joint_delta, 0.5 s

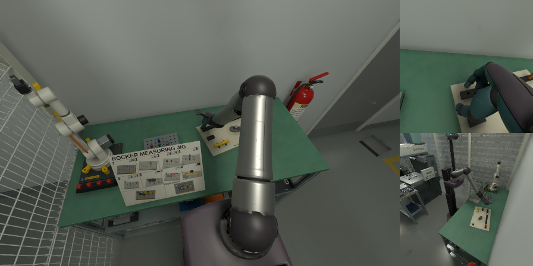R joints 19 66 16 88 -7 -14 21, 677 -12 124, 15 38 -91, 92 -38 0, 22, tips 15 21 124, 15 73 125, 6 44 74, -10 40 66, -21 39 59. Torso joints 910. Base. Head -11 53. Camera 17 138 927, 59 -12 -80, -20 -98 0

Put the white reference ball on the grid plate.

R436496384500686441594500t500500500i500500500m500500499r500501499l501500500 B500500500
